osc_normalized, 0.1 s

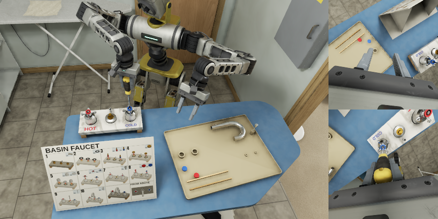R 440 25 292, 0 0 -100, 10 -100 0, 31. L 498 319 297, 46 -11 -88, -24 -97 0, 50. Base. Camera 1108 427 1040, -61 -20 -76, -36 93 5

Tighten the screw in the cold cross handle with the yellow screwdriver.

[0.000, -0.003, -0.001, 0.000, -0.001, 0.314, 0.61, 0.000, 0.000, 0.000, 0.000, 0.000, 0.000, 0.09, 0.000, 0.000, 0.000]
